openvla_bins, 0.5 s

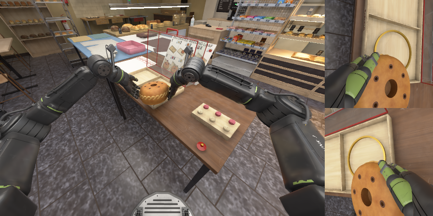R -23 -119 547, -89 -1 45, 44 25 87, 29, tips 56 104 74, 27 144 97, 4 153 102, -18 145 97, -40 124 85. L -77 -122 547, 92 7 37, 38 -22 -90, 30, tips 55 -104 74, 27 -144 96, 4 -154 102, -18 -145 97, -40 -125 83. Base. Camera 479, 0 -71 -70

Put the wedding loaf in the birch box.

128 128 128 128 128 128 37 128 128 128 129 128 127 128 128 128 128 128 128 128 128 128 128 128 128 128 128 128 71 128 128 128 128 128 128 128 128 128 128 127 127 128 128 128 133 135 127
